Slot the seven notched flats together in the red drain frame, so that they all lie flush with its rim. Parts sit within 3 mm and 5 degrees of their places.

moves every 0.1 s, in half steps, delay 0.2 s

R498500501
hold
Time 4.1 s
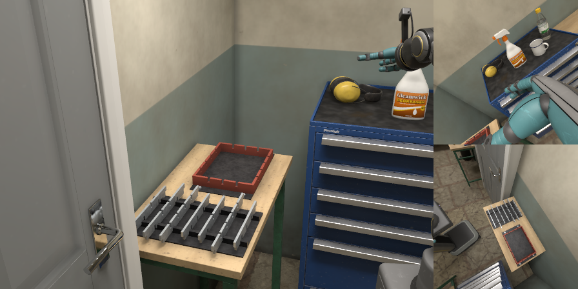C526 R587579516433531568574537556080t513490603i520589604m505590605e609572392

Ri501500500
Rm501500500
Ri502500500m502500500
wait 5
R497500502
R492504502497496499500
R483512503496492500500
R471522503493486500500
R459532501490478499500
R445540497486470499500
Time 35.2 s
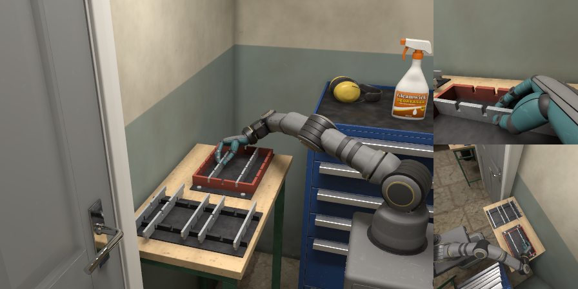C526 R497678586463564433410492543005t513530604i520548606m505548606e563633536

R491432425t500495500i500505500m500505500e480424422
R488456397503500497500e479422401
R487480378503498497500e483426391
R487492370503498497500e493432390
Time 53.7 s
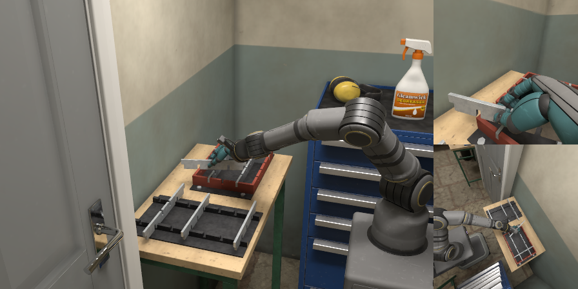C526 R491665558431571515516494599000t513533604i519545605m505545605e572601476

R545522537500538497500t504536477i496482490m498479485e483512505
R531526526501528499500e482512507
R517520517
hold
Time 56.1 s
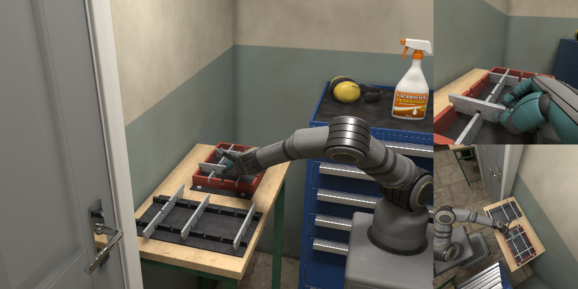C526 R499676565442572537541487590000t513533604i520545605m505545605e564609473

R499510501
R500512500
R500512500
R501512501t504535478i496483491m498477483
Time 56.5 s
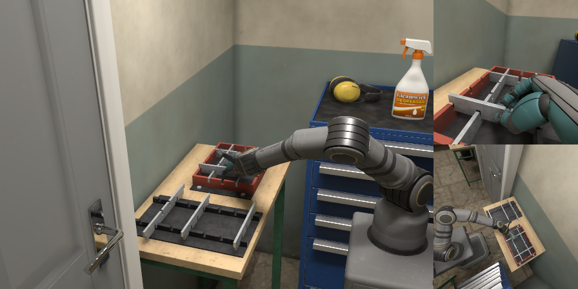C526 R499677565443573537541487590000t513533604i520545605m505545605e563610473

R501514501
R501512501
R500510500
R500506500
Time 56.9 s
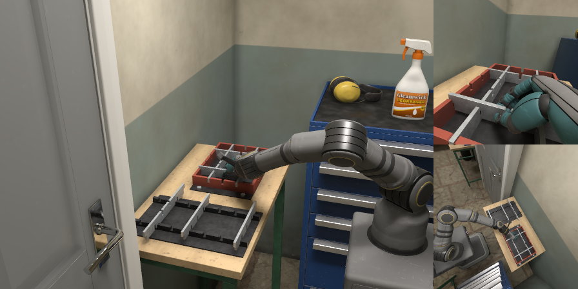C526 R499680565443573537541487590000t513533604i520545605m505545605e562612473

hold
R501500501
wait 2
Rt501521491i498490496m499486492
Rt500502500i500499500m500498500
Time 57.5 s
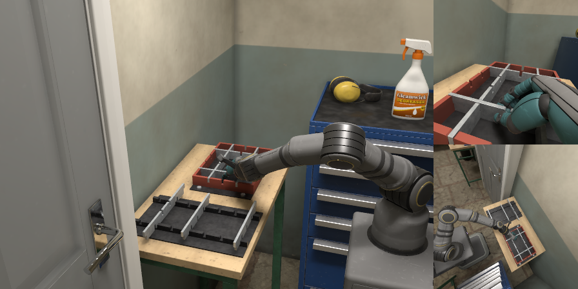C526 R499681565443573537541486590000t513532604i520545605m505545605e562613472

R500498500t500499500i500501500m500501500
R500496500t500499500i500502500m500502500
R499480501t500499499i500502499m500502499
R497462500500498500500t500498499i500502499m500502499
R492438491500490500500t500494500i500507500m500507500
R483426483499482501500t500495500m500506500
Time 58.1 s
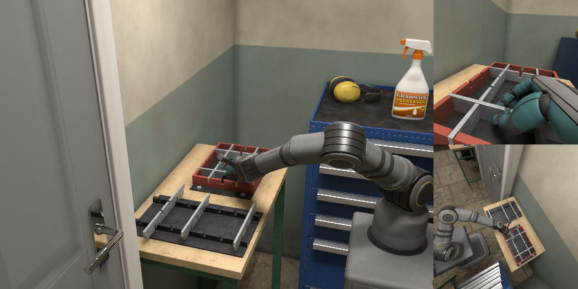C526 R499679565443573537541486590005t513530604i520548605m505548605e563610473

R473436473499470501500i500504501
R466458466496462501500
R461478460496456501500
R458490457496454504500t500500501
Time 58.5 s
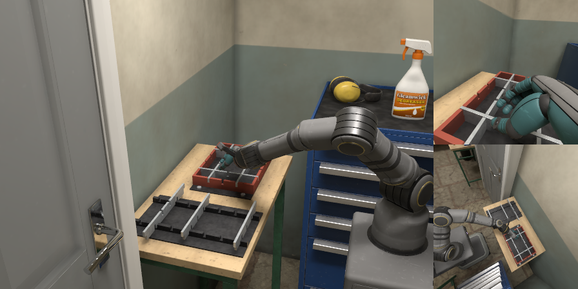C526 R496669562439573530531487594016t513525604i520554605m505553605e570603475

R458496454496452504500
R458500454496452504500
R459500456496452501500e494508491
R459500456496452501500e494506500
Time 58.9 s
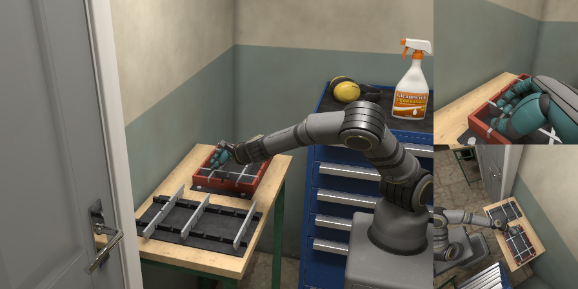C526 R489667554432572511506490599016t513525605i520554605m505554605e571603473

R458498457496452504500e493504507
R457500456496452504500e487506510
R455500457496452504500e484508515
R455500457496454504500e483508520
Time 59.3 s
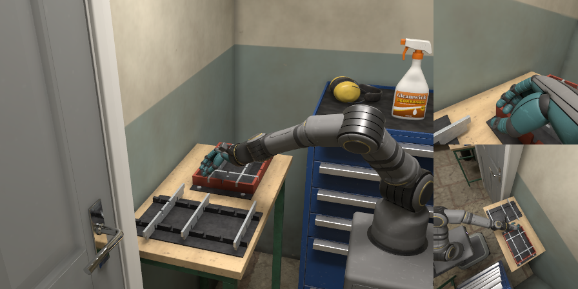C526 R483667546431572491479492597016t513525605i520554605m505554605e570604474

R455500457494454503500e481508524
R455498457496452501500
R455498457496452501500
R455500457496452504500
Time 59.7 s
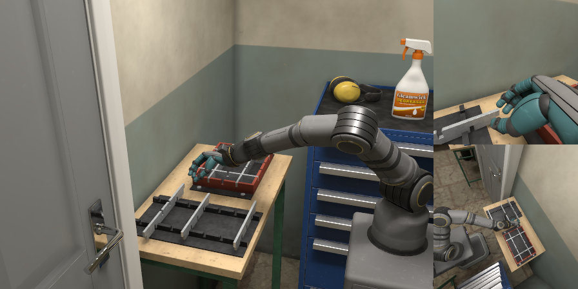C526 R475667538435570472454493589016t513525605i520554605m505554605e567605477

R455502457496454504500
R455502457496454504500
R455504457494454503500
R455504454494452503500
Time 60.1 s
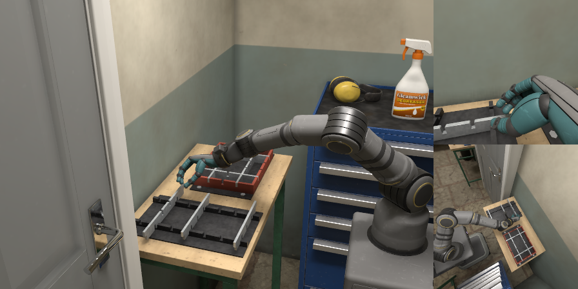C526 R468667530444569454433494574016t513525605i520554605m505554605e562608482

R457508456494454503500
R458510460497456503500
R466514468497466503500
R478516477497474503500
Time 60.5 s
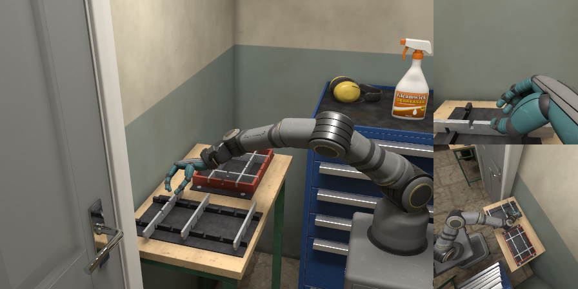C526 R461668522457567439416495554016t513525605i520554605m505554605e556614488

R487512487
hold
R499502499
hold
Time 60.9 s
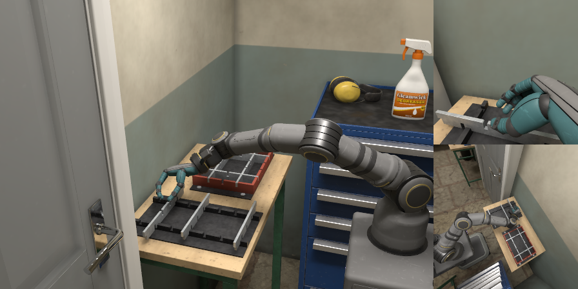C526 R457670518465565433409494541016t513525605i520554605m505554605e553618491

hold
R500514500
R500528500e492516497
R500542500e487522498
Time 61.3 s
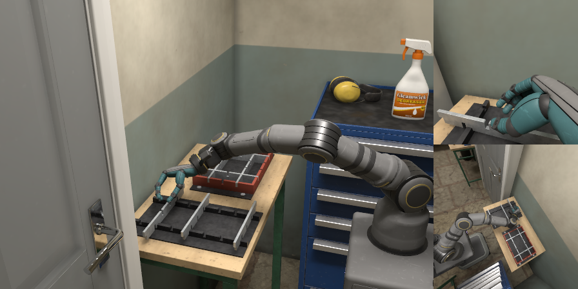C526 R457671517465565433409494541016t513525605i520554605m505554605e553618491

R501544501t500504500i500497500m500497500e487524498
R501536501t500506500i500495500m500495500
R501524501t500506500i500494500
Rt500506500i500494500m500495500
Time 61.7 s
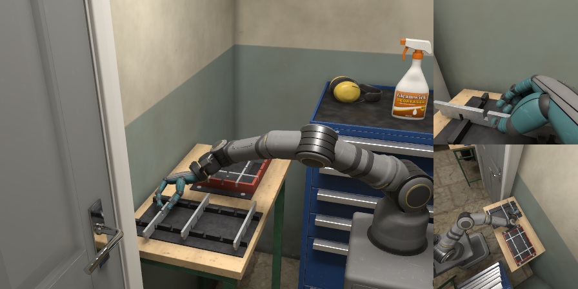C526 R457678517465565433409494541011t513528605i520552606m505552605e552622491

Rt500506500i500494500m500495500
Rt500500499i500494500m500495500
R499500501t500502499i499498499m500499500
Rt501519493i497491496m499493496
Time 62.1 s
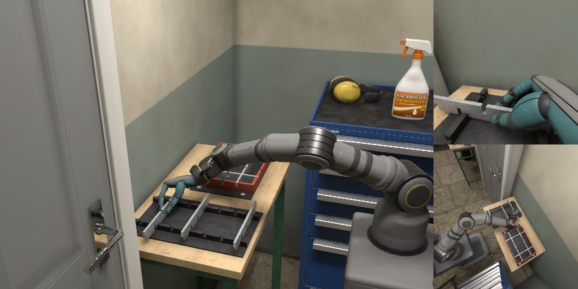C526 R457679517465565433409494541003t513531606i521547606m505547606e551623491

Rt504534482i495484491m499486491
Rt507543472i495480488m499482488
hold
Rt506542472m499482488
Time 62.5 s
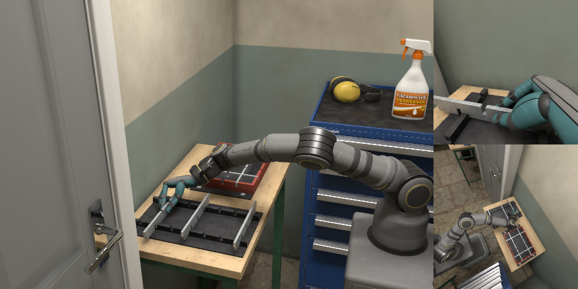C526 R457679517466565433409494541000t513532605i522544606m504545605e551623491

R501496501i494479488
R501480501
R501460504
R513430516
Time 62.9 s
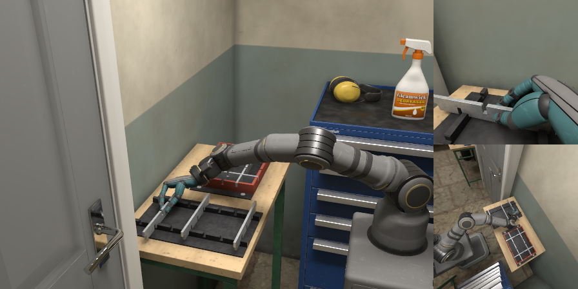C526 R457679517466565433409494541000t513534604i520545606m506546605e551622491

R525416534
R547426560
R564450583e515474530
R577474598
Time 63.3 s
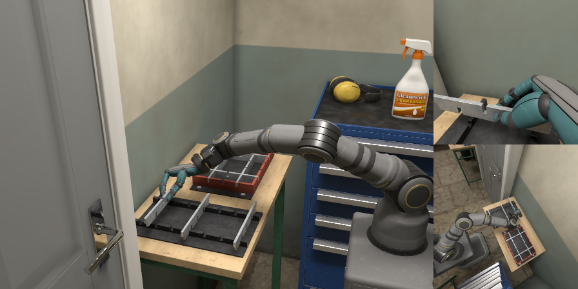C526 R460668522465565433409494541000t513534604i520545606m506546605e554617492

R582488604
R584496606
R584498606e505502557
R585498607e504508561
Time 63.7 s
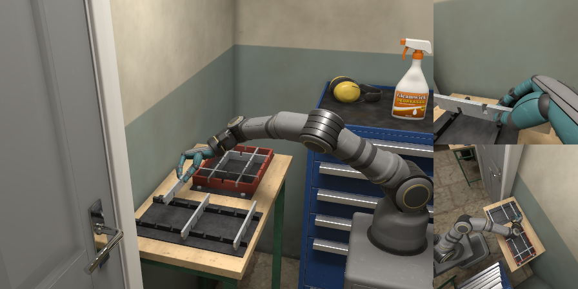C526 R473665538465565433409494541000t513534604i520545606m506546605e556614499

R584498608e503512564
R585498607e508514568
R584498606e510518574
R584500606e515522575
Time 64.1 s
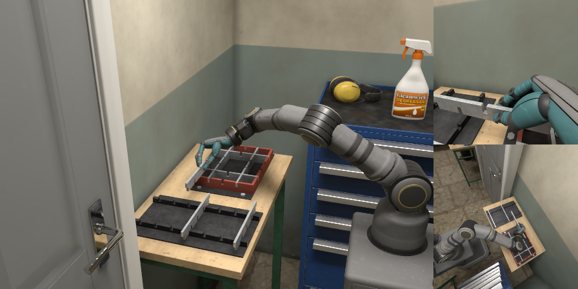C526 R486665555465565433409494541000t513534604i520545606m506546605e557616509

R582502604e519526579
R581510603e522532582
R575516594t507540473m498481488e523536578
R557524573
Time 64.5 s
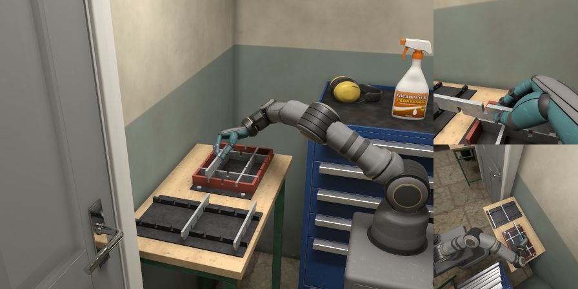C526 R500665572465565433409494541000t513534604i520545606m506546605e559620522

R539528549
R521520524
R510510510
hold
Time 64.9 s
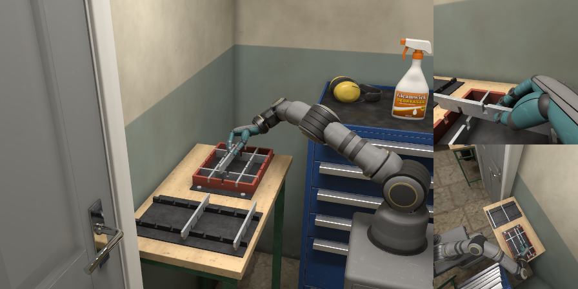C526 R507670582466565432409494541000t513534604i520545606m505546605e562625530

hold
hold
R500504500501498499500
R500510497501496496500
R500516497
